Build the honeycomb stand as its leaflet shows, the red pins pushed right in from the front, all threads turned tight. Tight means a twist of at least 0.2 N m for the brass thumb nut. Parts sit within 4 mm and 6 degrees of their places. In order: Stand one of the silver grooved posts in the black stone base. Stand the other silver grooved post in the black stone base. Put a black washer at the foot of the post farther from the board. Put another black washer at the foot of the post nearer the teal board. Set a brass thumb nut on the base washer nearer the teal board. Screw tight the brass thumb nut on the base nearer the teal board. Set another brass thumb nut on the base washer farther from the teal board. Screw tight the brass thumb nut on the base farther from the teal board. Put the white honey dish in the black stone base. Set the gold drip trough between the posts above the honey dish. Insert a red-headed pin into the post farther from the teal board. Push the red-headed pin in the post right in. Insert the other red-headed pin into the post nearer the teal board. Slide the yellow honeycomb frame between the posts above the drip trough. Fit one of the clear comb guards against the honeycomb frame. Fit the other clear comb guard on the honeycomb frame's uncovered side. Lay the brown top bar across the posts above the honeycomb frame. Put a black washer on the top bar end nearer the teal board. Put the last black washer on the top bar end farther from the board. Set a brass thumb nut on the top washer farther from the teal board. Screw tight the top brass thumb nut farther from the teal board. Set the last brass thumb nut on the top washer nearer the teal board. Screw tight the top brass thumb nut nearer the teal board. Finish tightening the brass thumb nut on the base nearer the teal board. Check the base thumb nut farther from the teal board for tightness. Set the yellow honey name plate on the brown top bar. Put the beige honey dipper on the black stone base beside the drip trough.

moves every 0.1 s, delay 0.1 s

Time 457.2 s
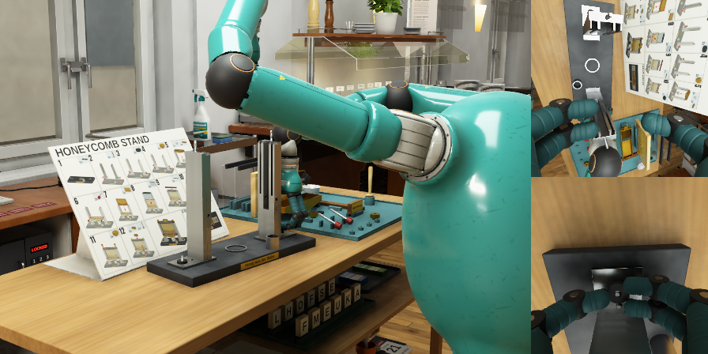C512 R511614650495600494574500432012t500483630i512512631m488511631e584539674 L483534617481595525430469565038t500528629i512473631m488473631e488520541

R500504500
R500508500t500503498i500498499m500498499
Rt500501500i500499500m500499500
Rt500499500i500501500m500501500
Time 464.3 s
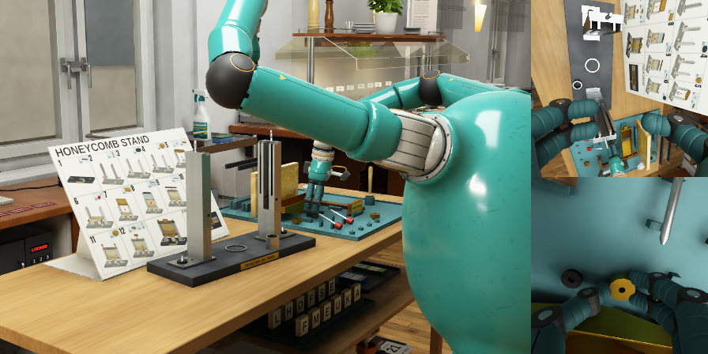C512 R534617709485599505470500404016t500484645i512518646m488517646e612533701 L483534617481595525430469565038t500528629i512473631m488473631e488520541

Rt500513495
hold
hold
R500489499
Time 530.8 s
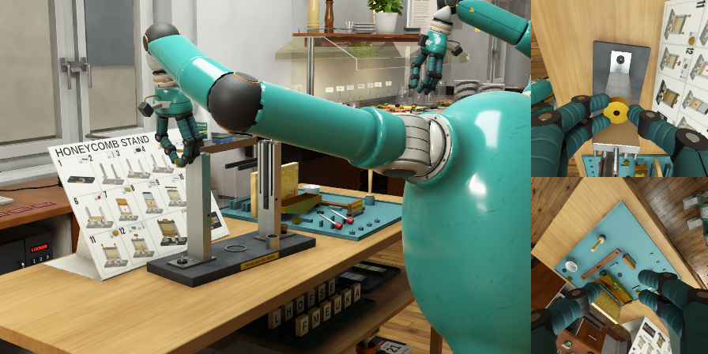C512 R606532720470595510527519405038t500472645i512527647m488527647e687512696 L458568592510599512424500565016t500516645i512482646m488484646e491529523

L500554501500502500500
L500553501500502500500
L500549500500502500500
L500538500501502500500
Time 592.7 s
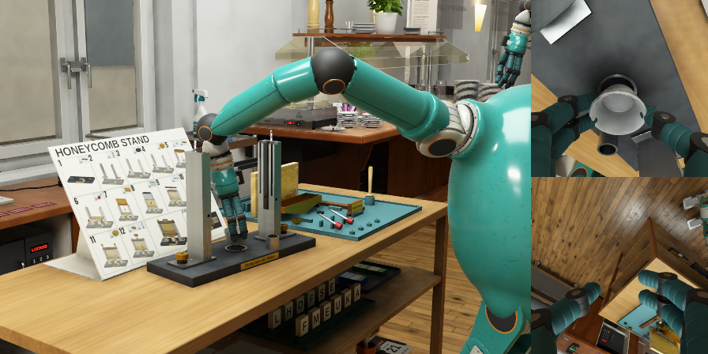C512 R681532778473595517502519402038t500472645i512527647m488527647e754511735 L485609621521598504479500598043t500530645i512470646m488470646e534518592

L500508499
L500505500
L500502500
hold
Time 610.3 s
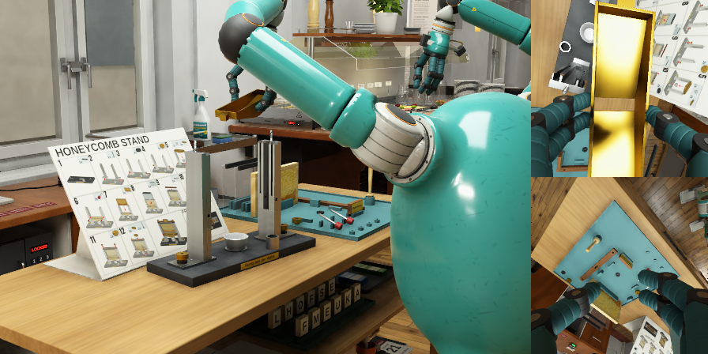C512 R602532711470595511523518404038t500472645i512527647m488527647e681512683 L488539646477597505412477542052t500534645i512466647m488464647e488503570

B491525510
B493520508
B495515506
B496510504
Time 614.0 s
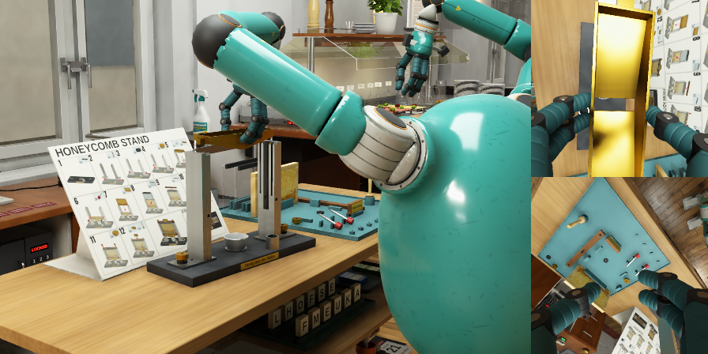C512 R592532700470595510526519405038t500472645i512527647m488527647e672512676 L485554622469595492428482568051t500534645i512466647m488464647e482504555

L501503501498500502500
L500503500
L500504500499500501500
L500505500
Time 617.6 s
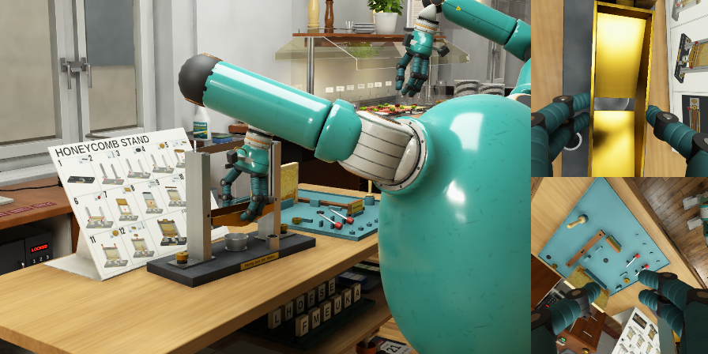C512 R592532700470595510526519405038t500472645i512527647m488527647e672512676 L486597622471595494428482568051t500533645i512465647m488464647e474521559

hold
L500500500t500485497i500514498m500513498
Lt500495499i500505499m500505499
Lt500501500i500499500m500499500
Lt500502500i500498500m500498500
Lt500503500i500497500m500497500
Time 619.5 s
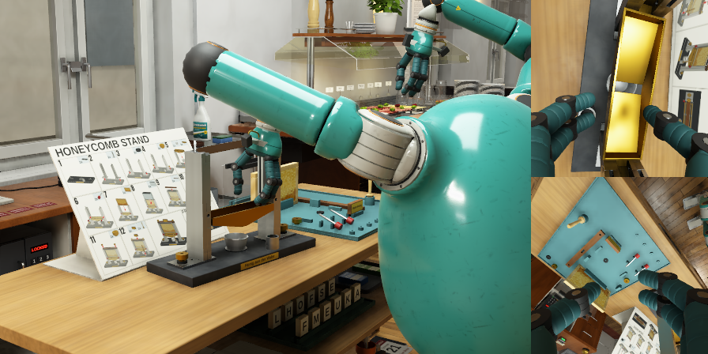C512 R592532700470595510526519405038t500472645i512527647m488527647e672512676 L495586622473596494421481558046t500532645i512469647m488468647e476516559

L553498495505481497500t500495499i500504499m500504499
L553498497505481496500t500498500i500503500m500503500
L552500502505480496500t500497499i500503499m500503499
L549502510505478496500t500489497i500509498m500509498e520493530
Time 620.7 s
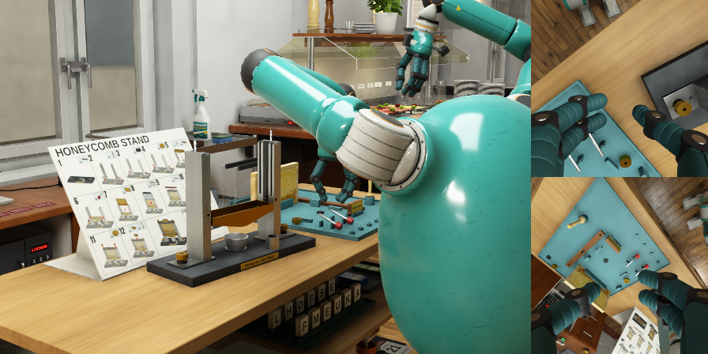C512 R592532700470595510526519405038t500472645i512527647m488527647e672512676 L543597657495600497406494465026t500522646i512479646m488479647e504521600

L513516548503482496500
L512516543503484497500
L507518527502490498500
L502518512502496499500
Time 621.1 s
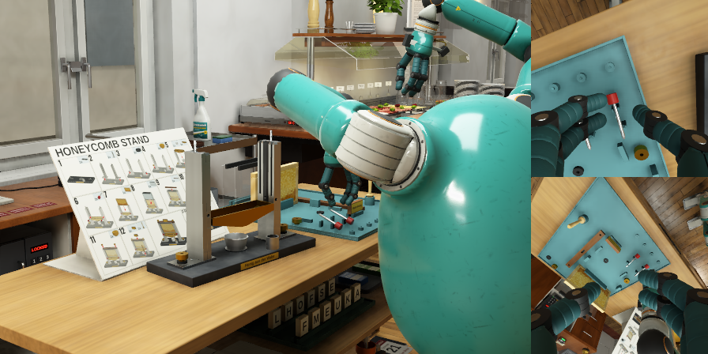C512 R592532700470595510526519405038t500472645i512527647m488527647e672512676 L549605675500600499417499445026t500522646i512479646m488479647e515531609

L499512503
hold
hold
hold
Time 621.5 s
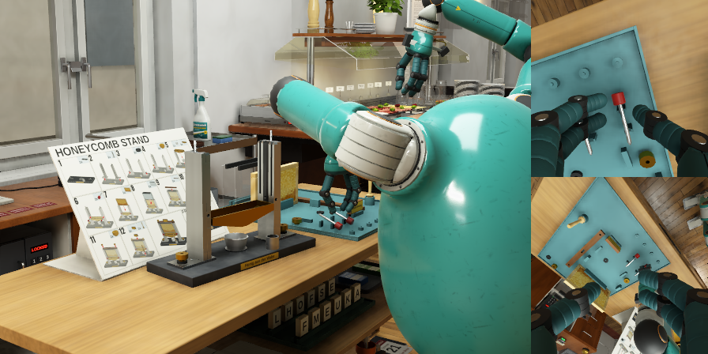C512 R592532700470595510526519405038t500472645i512527647m488527647e672512676 L549608675500600500417500444026t500522646i512479646m488479647e515533610

L500511500
L501523500500501501500
L501526500500502501500
L500522500
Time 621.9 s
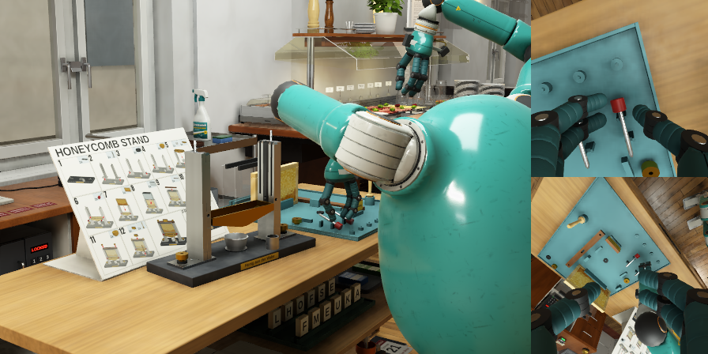C512 R592532700470595510526518405038t500472645i512527647m488527647e672512676 L549614675500600500416500445026t500522646i512479646m488479647e516535610

L500513500
hold
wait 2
Lt500495500i500503500m500504500
Li500504500m500505500
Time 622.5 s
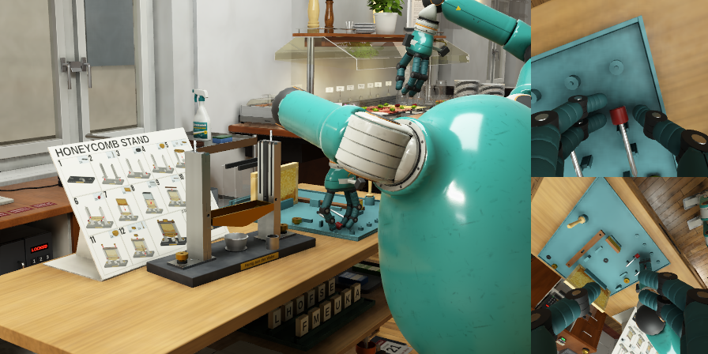C512 R592532700470595510526519405038t500472645i512527647m488527647e672512676 L549619675499600500416500446026t500522646i512479646m488479647e516539611

Lt500495500i500504500m500505500
Lt500495500i500504500m500505500
Lt500495500i500504500m500505500
Li500504500
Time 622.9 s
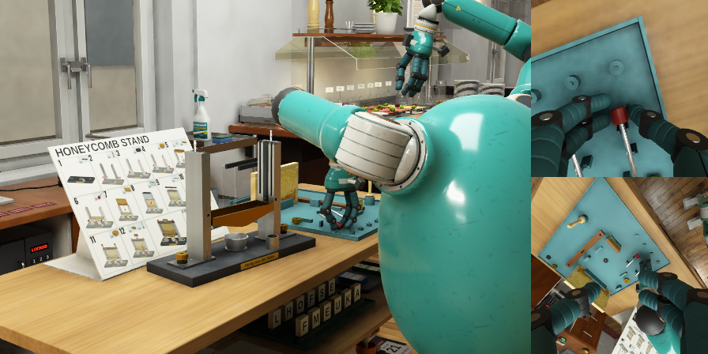C512 R592532700470595510526519405038t500472645i512527647m488527647e672512676 L549619675499600500416500446015t500516646i512484646m488485647e516539611

Lt500498499i500501500m500502499
Lt500494497i500503499m500505498
Lt500491496i500505498m500508497
Lt500491496m500508497
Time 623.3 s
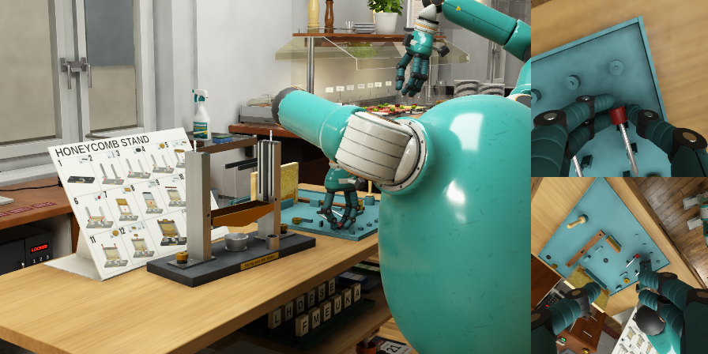C512 R592532700470595510526518405038t500472645i512527647m488527647e672512676 L549619675499600500416500446011t500514645i512487646m488485647e516539611

Lm500509496
Lt500491497i500503499m500511496
Lt500492497
L500498500
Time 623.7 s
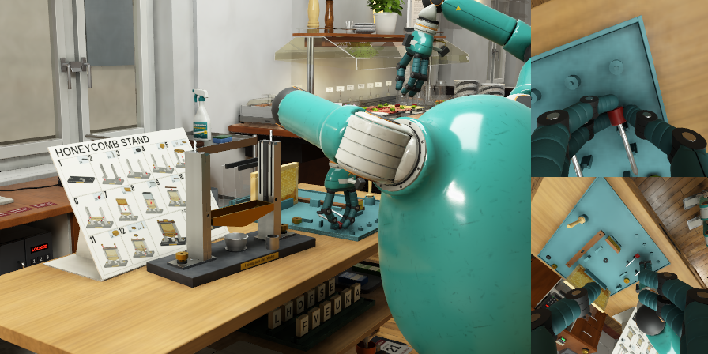C512 R592532700470595510526519405038t500472645i512527647m488527647e672512676 L549619675499600500416500446007t500512645i512491644m488485647e516539611

L499489498
L497479494500501498500
L491479478502502495500
L484484461505503492500
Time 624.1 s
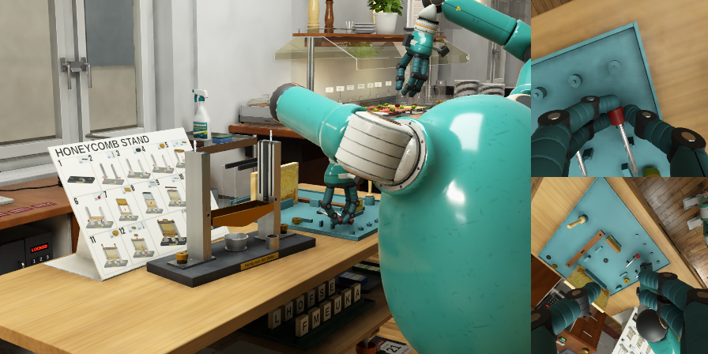C512 R592532700470595510526519405038t500472645i512527647m488527647e672512676 L548613673501600501415502447007t500512645i512492644m488485647e509533607

L480487452506503490500
L479488450505503489500
L480489450505504489500
L480489450505504489500
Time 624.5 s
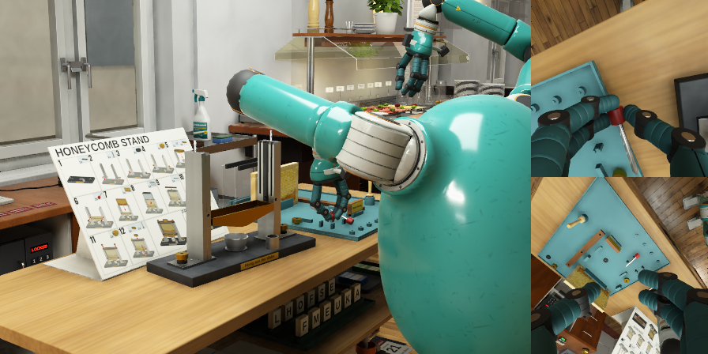C512 R592532700470595510526518405038t500472645i512527647m488527647e672512676 L541608655514599508414516451007t500512645i512492644m488485647e491528592

L480489450505504489500t500493498
L480489450505504489500
L480489451505504489500
L479490451505504489500t500494498m500510497
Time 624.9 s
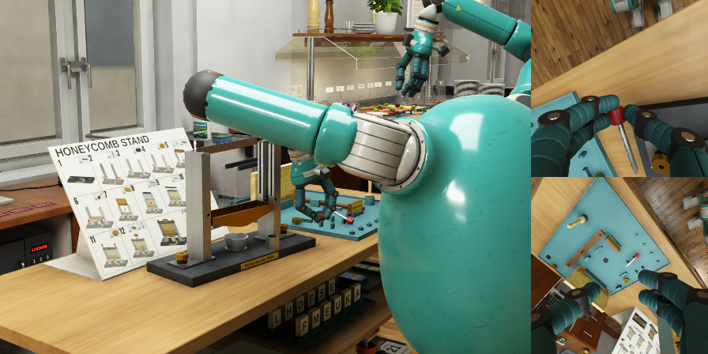C512 R592532700470595510526518405038t500472645i512527647m488527647e672512676 L532602631533593516416537459007t500512645i512492644m488485647e471529556

L476489452505504489500t500495498i500499500m500509497
L473489455505504489500t500496498m500508497e497502427
L468489459506504489500i500498500e505500433
L463489463506503489500t500497499i500498501
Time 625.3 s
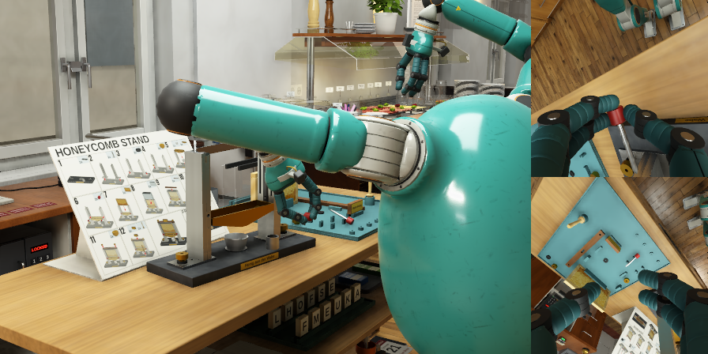C512 R592532700470595510526519405038t500472645i512527647m488527647e672512676 L521597610549584522422554468008t500513645i512491644m488485647e469531524

L460490465506503490500t500496499i500499501m500509497
L458489467507504490500t500494497i500501500m500510496
L458489468507504490500t500493497
L458489469507503490500m500510497
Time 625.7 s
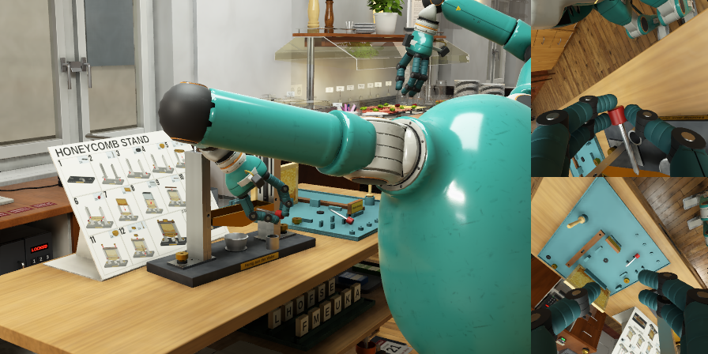C512 R592532700470595510526518405038t500472645i512527647m488527647e672512676 L505592596561575527429566476009t500513646i512490645m488485647e474531508

L460492471507503491500
L464497475506503492500
L476508487504502495500
L489516498501501498500
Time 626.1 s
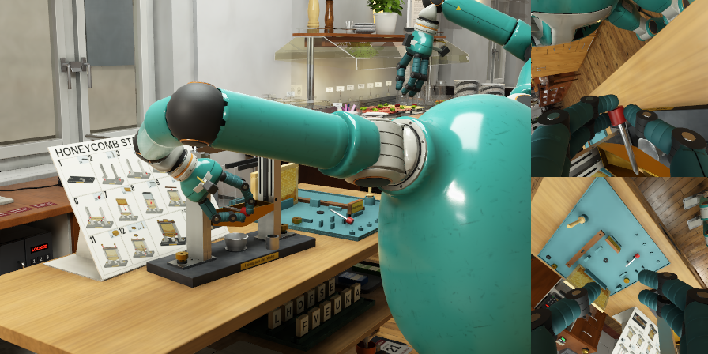C512 R592532700470595510526519405038t500472645i512527647m488527647e672512676 L487589583572561532439578487008t500513645i512491645m488485647e477531500

L497512502
Lt500494498
hold
L501500500
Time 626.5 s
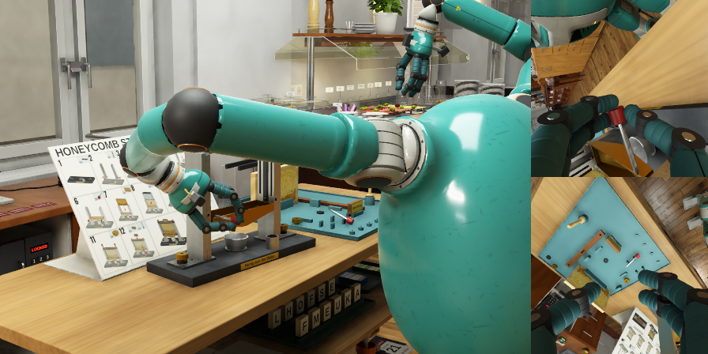C512 R592532700470595510526518405038t500472645i512527647m488527647e672512676 L485593583573560531440579487008t500513645i512491645m488485647e476532502

L500500501t500494498m500509497
L497501502501499501500m500508497
L494501503501498502500t500495498
L495501502501498501500i500499500
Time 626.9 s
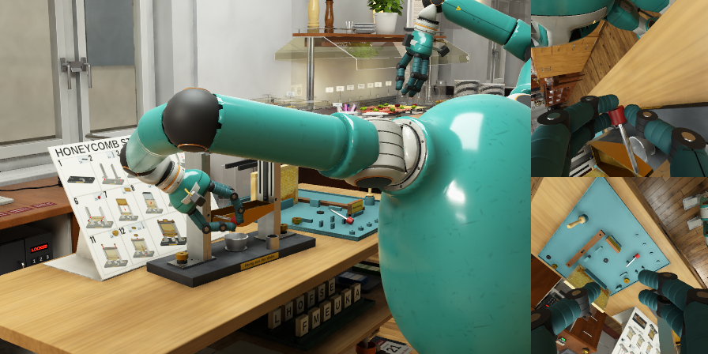C512 R592532700470595510526518405038t500472645i512527647m488527647e672512676 L485593584572561532439579487008t500513645i512491645m488486647e476532502

L498501502
hold
L500500500
Lt500494498m500509497
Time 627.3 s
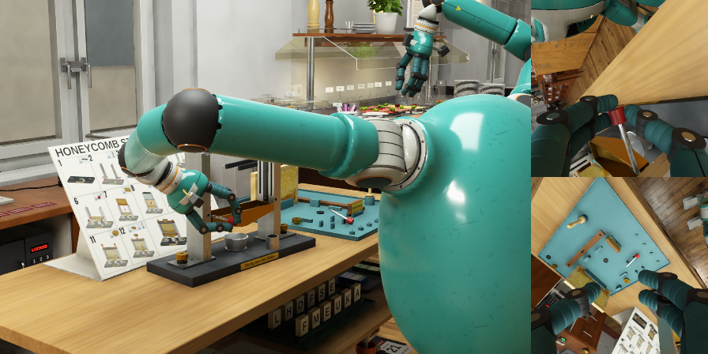C512 R592532700470595510526519405038t500472645i512527647m488527647e672512676 L484594584571561534439578487008t500513646i512490645m488486647e476533502

Li500501500
hold
L498500502
L496500504499501499500
L496500504
L496500504t500495498i500499500m500508497
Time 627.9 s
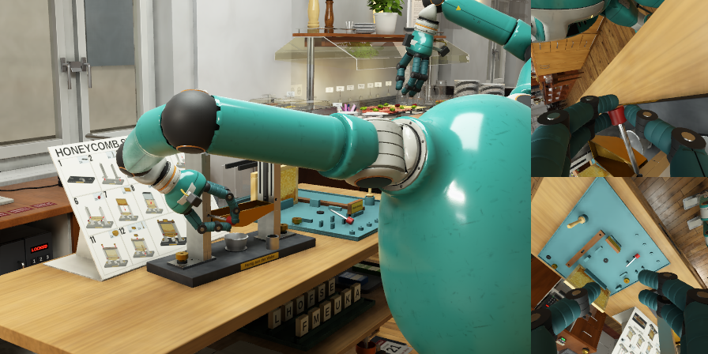C512 R592532700470595510526518405038t500472645i512527647m488527647e672512676 L482594585572561533440579487008t500513646i512491645m488486647e475534504

L496500503
L497500503
L498500502
L499500501
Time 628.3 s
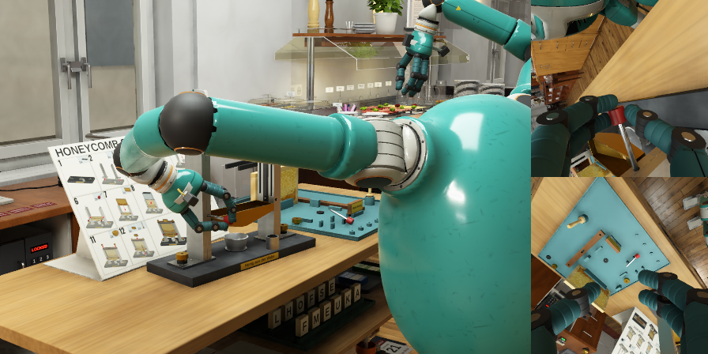C512 R592532700470595510526519405038t500472645i512527647m488527647e672512676 L481594586572561533440579487008t500513646i512490645m488486647e474534505

hold
hold
L496500504
L492500508m500509497
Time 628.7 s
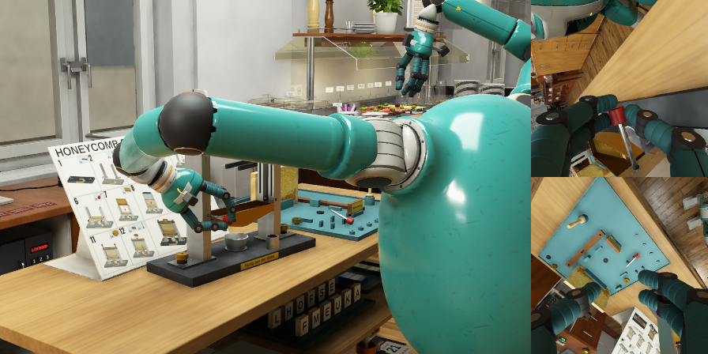C512 R592532700470595510526519405038t500472645i512527647m488527647e672512676 L481594587572561533440579487008t500513646i512490645m488486647e474534505

L490500509
L491500508500501500500
L491500508e496500512
L492500508t500496498m500507497
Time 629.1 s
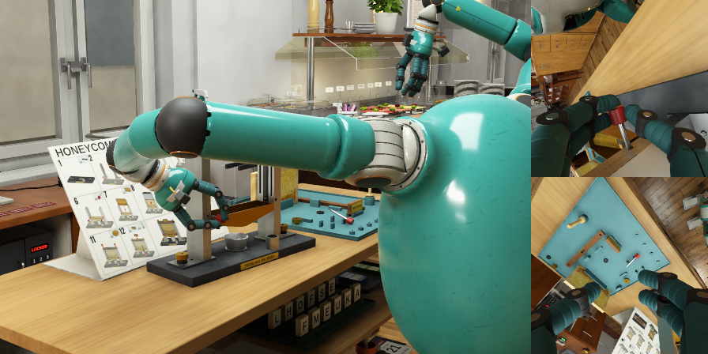C512 R592532700470595510526519405038t500472645i512527647m488527647e672512676 L477594590573561532440579487008t500514646i512490645m488486647e472536509

L495499505t500499499m500502499
Lt500501500i500499500m500499500
Lt500502500i500498500m500497500
Lt500503500i500496500m500496500
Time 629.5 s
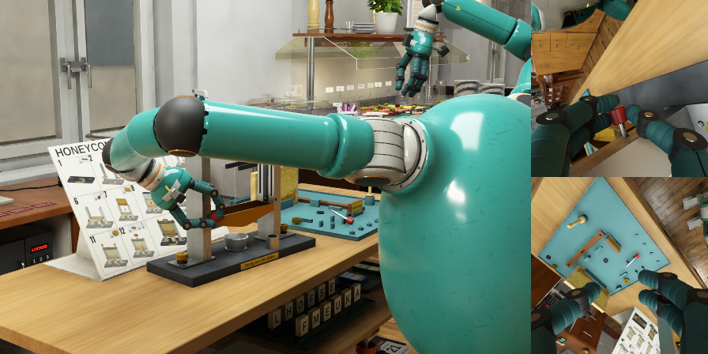C512 R592532700470595510526518405038t500472645i512527647m488527647e672512676 L475594592573561532440579487011t500515646i512489645m488485647e471536512

Lt500504500i500495500m500495500
Lt500506500i500494501
Lt500504500i500494502
hold
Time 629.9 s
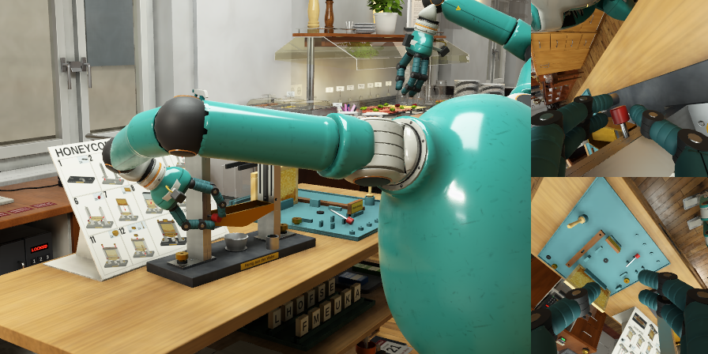C512 R592532700470595510526519405038t500472645i512527647m488527647e672512676 L475594592573561532440579487021t500520646i512484645m488480647e471536512

Li500497501
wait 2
L506500494i500499500
L511502489501500499500
L506507488504500496500
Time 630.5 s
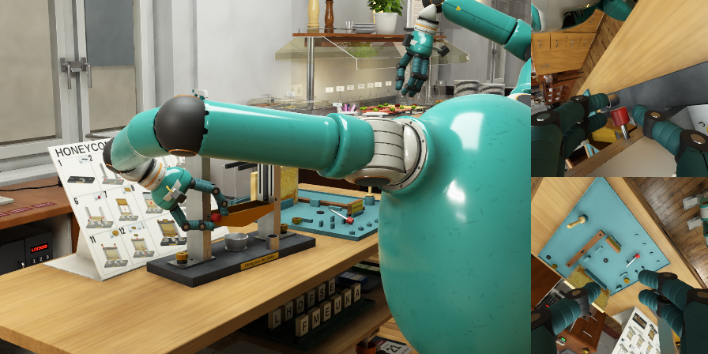C512 R592532700470595510526518405038t500472645i512527647m488527647e672512676 L476594590573561532440579487024t500521646i512480646m488480647e472535510

L499512490507500494500
L494511495507500494500
L492507501505500495500
L492503505
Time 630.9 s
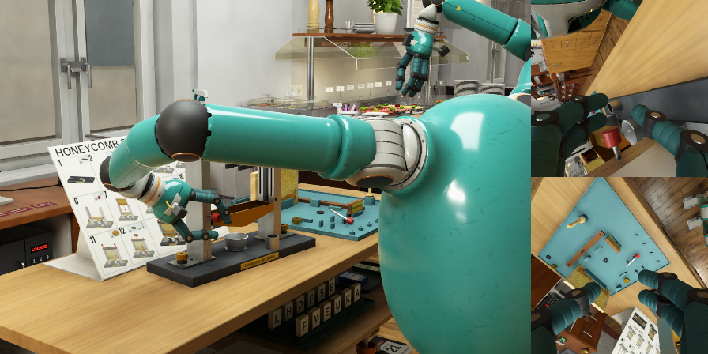C512 R592532700470595510526518405038t500472645i512527647m488527647e672512676 L476598587577552537446584495024t500521646i512480646m488480647e471539510

L493501506
L494500506
L495500505
L497500503
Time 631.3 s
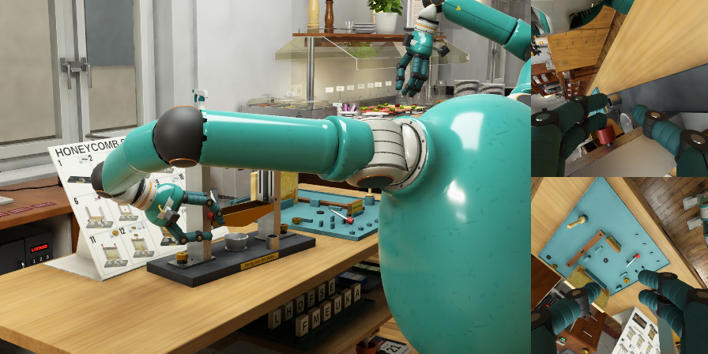C512 R592532700470595510526519405038t500472645i512527647m488527647e672512676 L473598590578550538447585496024t500521646i512480646m488480647e470540513

hold
hold
R495511498499502499500t500504500i500496500m500495500 L505496495m500501499
R488524496498505497500i500495500 L510490490500500501500t500504500i500496500m500497499
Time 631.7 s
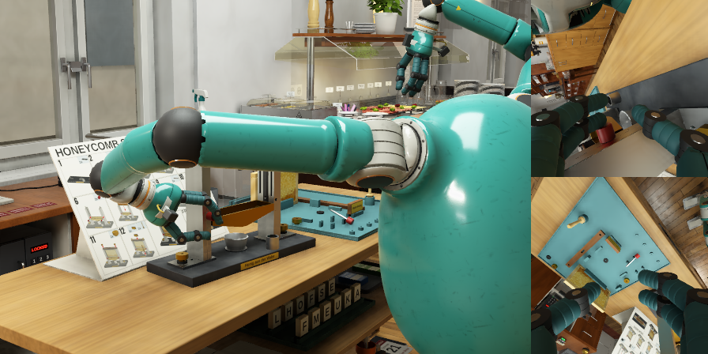C512 R592532700470595510526519405038t500472645i512527647m488527647e672512676 L473598590578550538447585496025t500521646i512480646m488479647e470540513

R482536494498508496500t500505500i500495500m500495500 L507477488499499505500t500507500i500493500m500494500
R479544493497509496500t500502500i500498500 L502463487498499510500
R477548492497510495500t500509497i500493498m500492498 L499456484498498516500
R476549492497511495500t500502499i500498499m500498499 L498455481497497520500m500498500
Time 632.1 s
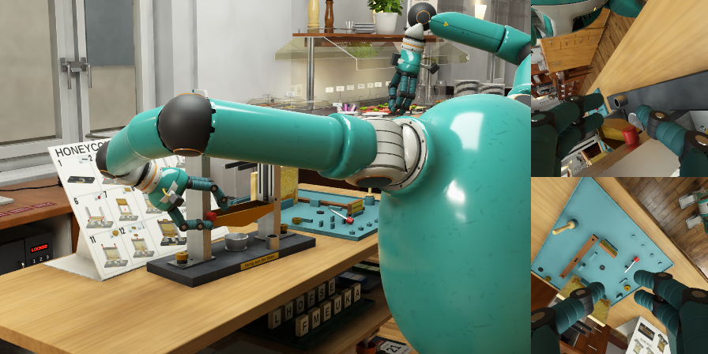C512 R585547697476597509517514402029t500476645i512522647m488522647e668513679 L475588585573557538441580494035t500527646i512475646m488475647e474533504

R476550492496511495500t500508498i500493498m500494498 L498454480496497522500
R476550492496510495500t500497502i500502501m500503501e471504511 L499454482495497523500
R476550492497510495500e469507511 L500452490495497523500
R476549492497511495500m500503501e465510511 L502451498495497524500
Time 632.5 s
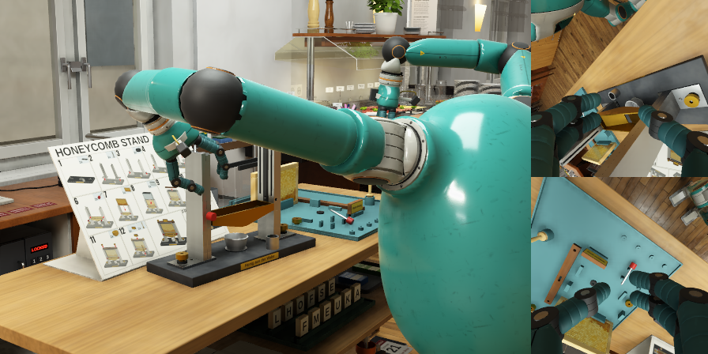C512 R573572693487599506500506400020t500481644i512518646m488519646e652517685 L473566577544582536416552485038t500528646i512473647m488473647e486523490

R475549493496511495500 L505452508495497524500
R476550493496510495500 L507456517494497523500
R477549492497510495500 L506459521494498521500
R479545493498509496500 L506463520495498518500
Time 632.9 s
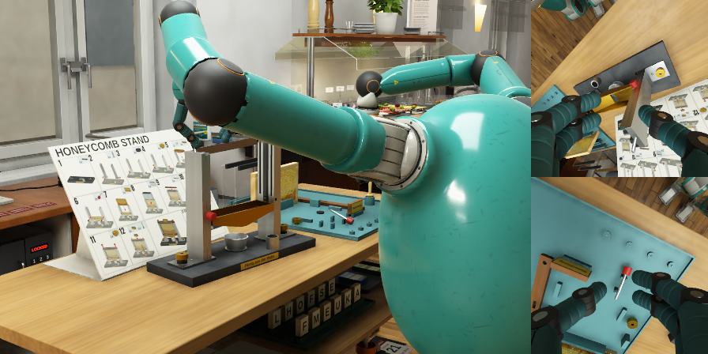C512 R562594690497600502484501401026t500478646i512521647m488521646e635524689 L475545581510595530404517479038t500528646i512473646m488473647e481521499

R487536496498506498500 L505471515497498514500
R495525498 L504481510498499510500e495490521
R499513499 L503491505499500505500
L501497502
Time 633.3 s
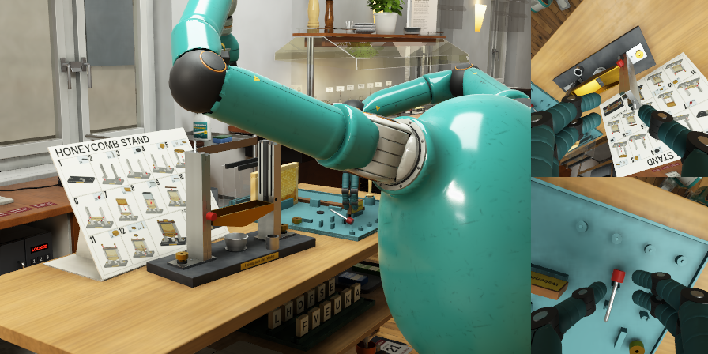C512 R557608688500600500476500403026t500478646i512521647m488521646e629530691 L476534587491596526403497476038t500528646i512473646m488473647e478517509

hold
hold
hold
hold
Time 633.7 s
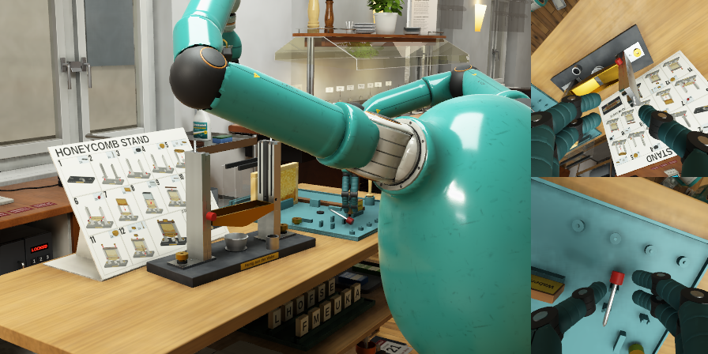C512 R557608688500600500476500403026t500478646i512521647m488521646e629530691 L476534587491596526403497477038t500528646i512473646m488473647e478517509

R502509502500499500500
R502519503500498499500
R502521502
R501517501
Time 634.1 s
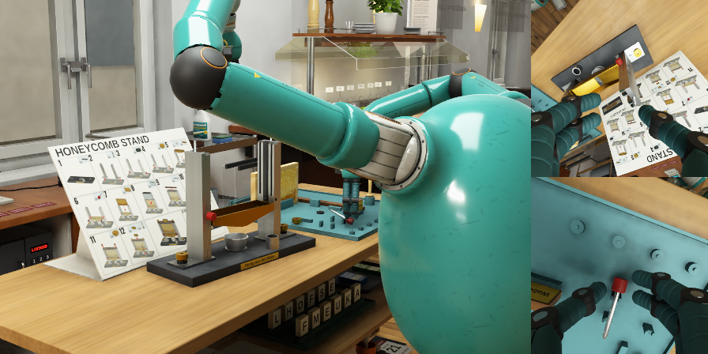C512 R558615689501600500478500402026t500478646i512521647m488521646e628533691 L476534588491596526403497477038t500528646i512473646m488473647e478517509

R500510501
Re499498500
hold
hold
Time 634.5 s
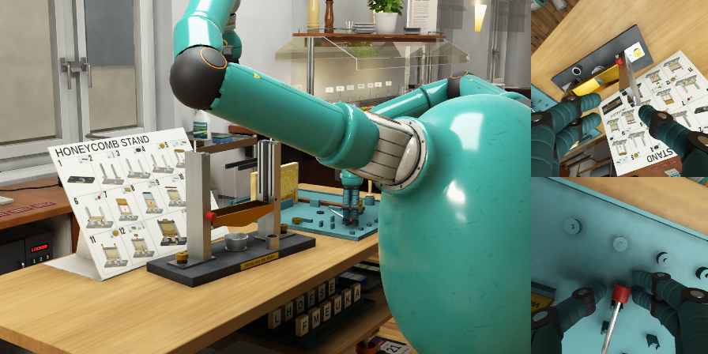C512 R558617689501600500478500402026t500478646i512521647m488521646e627534691 L476534587491596526403497477038t500528646i512473646m488473647e477518509

R500499500
hold
Rt500505500i500495500m500496500
hold
Rt500505500i500495500m500496500
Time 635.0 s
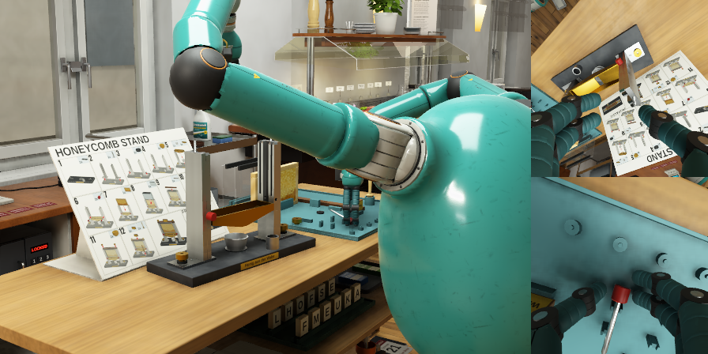C512 R558617689501600500478500402025t500479646i512520647m488520646e628533691 L476534587491596526403497477038t500528646i512473646m488473647e478518509

Rt500505500i500495500m500496500
Rt500504500i500495500m500496500
Rt500501500i500499500m500498500
Rt500504498i500498499m500497499
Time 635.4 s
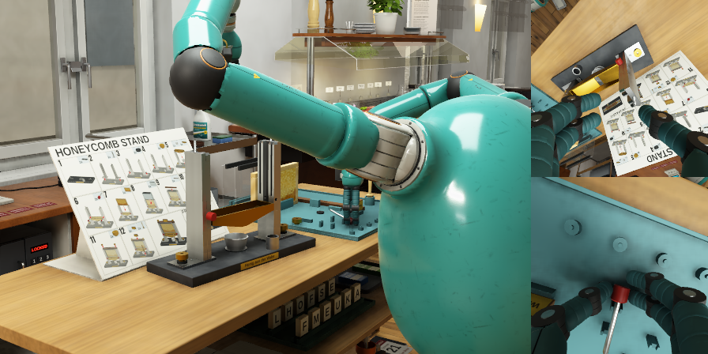C512 R558617689501600500478500402013t500485646i512514647m488516647e628533691 L476534587491596526403497477038t500528646i512473646m488473647e477518509

Rt500508497i500496498m500495498
Rt500511495i500493497m500492497
hold
Rt500508497i500495499m500490497
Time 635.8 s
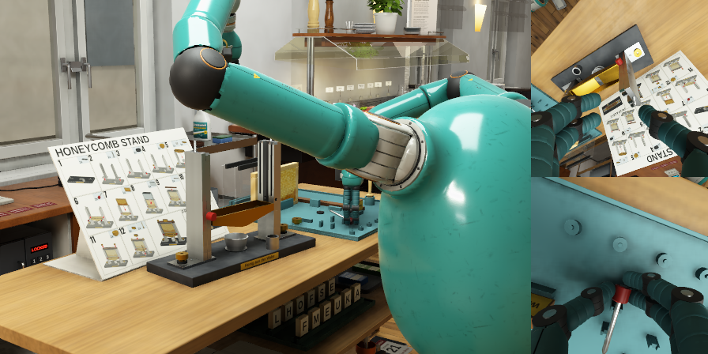C512 R558617689501600500478500402008t500488644i512510645m488516647e628533691 L476534587491596526403497477038t500528646i512473646m488473647e477518509

Rt500507498
Rt500506498i500499500m500489496
Rt500507498i500499500m500488496
Rm500490497
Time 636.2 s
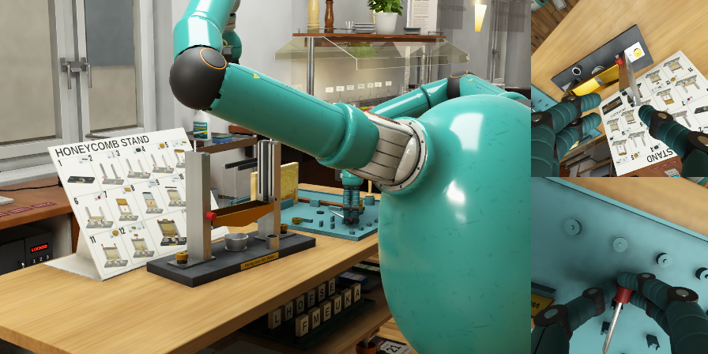C512 R558617689501600500478500402005t500489644i512506644m488516647e628533691 L476534587491596526403497477038t500528646i512473646m488473647e477518509

Rt500503499m500495499
Rt500500499i500501500m500501500
Rt500498500i500502500m500501500
Rt500497500i500503500m500503500
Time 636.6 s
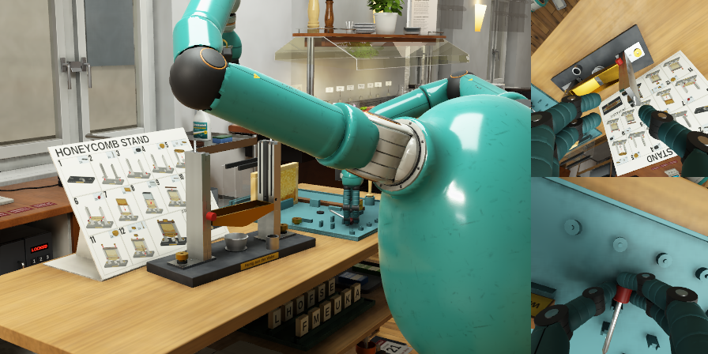C512 R558617689501600500478500402007t500488645i512506644m488517647e628533691 L476534587491596526403497477038t500528646i512473646m488473647e477518509

Rt500496500i500505500m500504500
Rt500493500i500510501m500506499
Rt500493500i500510501m500503499
Ri500509502m500501500
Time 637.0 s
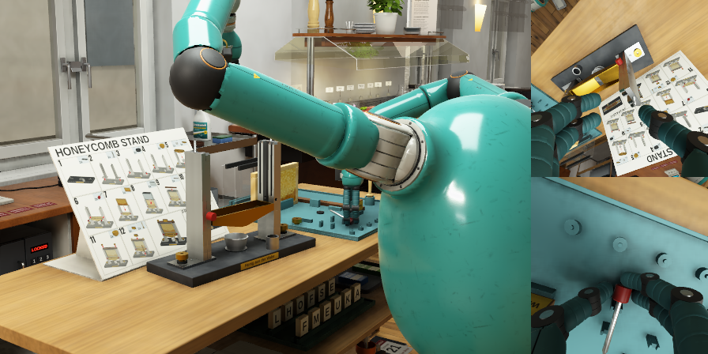C512 R558617689501600500478500402018t500482645i512513644m488521647e628533691 L476534587491596526403497477038t500528646i512473646m488473647e477518509

Ri500506502m500499500
hold
Rt500499501
Ri500501500
